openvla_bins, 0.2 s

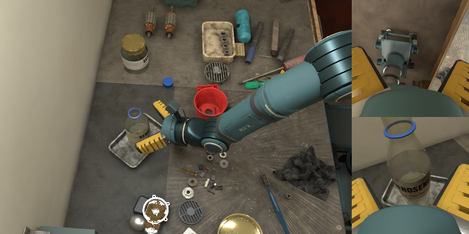R -78 24 906, -90 -10 43, 31 -83 47, 87. L 647 300 536, 0 49 87, -100 -6 3, 87. Camera 921, 0 -49 -87

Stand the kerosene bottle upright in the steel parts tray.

150 126 109 128 128 128 255 128 128 128 128 128 128 254
